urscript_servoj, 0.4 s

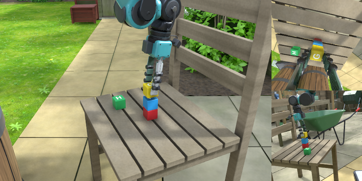R joints -78 63 148 1 99 9, 349 618 552, -6 -14 -99, 93 -36 0, 39. Camera 860 65 920, -65 61 -45, 69 72 -2
servoj([-1.3530, 1.1058, 2.5758, 0.0257, 1.7217, 0.1497])
rq_move(170)

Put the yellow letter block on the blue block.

servoj([-1.3553, 1.1286, 2.5836, 0.0192, 1.7274, 0.1524])
rq_move(97)
